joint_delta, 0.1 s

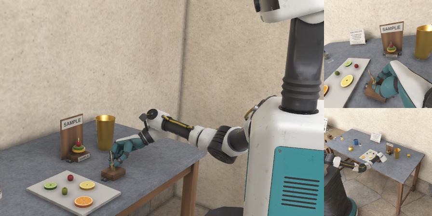R joints 29 52 59 90 -61 4, 540 -520 48, 23 70 -68, 94 -35 -4, 0, tips 16 35 124, 16 56 126, 7 45 65, -10 42 58, -22 41 52. Torso joints 350. Base. Camera 99 688 635, 21 -94 -27, -97 -24 6

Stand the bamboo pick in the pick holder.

R485508488557523464499t500505499i501494499m500500499r500501499l501500500 B500500500
